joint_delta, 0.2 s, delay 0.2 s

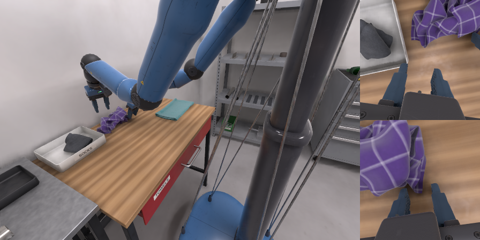R joints -14 29 49 -8 -51 16, 680 -95 880, 47 0 -88, 1 -100 0, 38. L joints -9 28 80 3 -93 -12, 648 111 1027, 26 -10 -96, -37 -93 -1, 41. Torso joints 815. Base. Camera -43 548 1361, 43 -75 -50, -88 -48 -4

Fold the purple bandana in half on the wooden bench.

R503559356490586513462 L500499501500499500500 B500500500
